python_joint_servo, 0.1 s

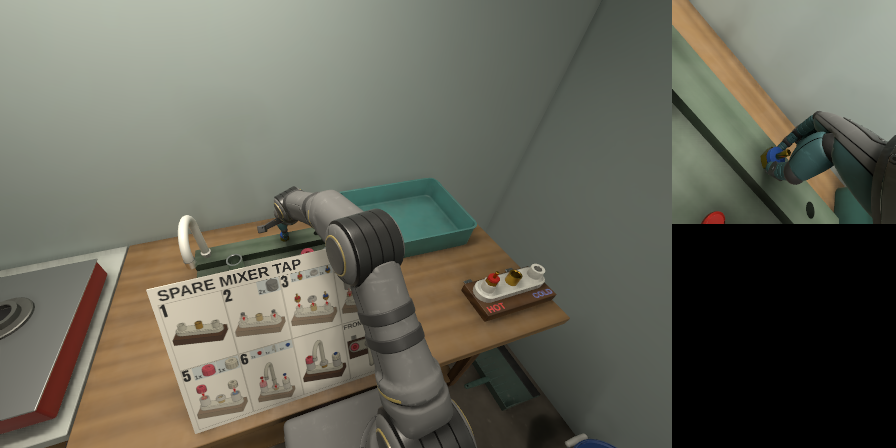R joints -5 41 7 80 -16 24 17, 639 102 62, 0 1 -100, 100 8 0, 11, tips 13 23 104, 13 54 106, 6 38 53. Torso joints 478. Base. Camera 20 134 656, 70 -22 -68, -30 -95 0
arm.servo_j([-0.084, 0.707, 0.118, 1.393, -0.282, 0.411, 0.292])
arm.gripper.move(0.011)
arm.move_thumb(0.013, 0.023, 0.104)
arm.move_index(0.013, 0.054, 0.106)
arm.move_middle(0.006, 0.038, 0.053)
torso.move(0.478)
base.move(0.000, 0.000, 0.000)

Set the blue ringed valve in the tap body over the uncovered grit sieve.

arm.servo_j([-0.046, 0.650, 0.160, 1.392, -0.260, 0.469, 0.238])
arm.gripper.move(0.000)
arm.move_thumb(0.014, 0.037, 0.100)
arm.move_index(0.015, 0.038, 0.100)
arm.move_middle(0.006, 0.037, 0.054)
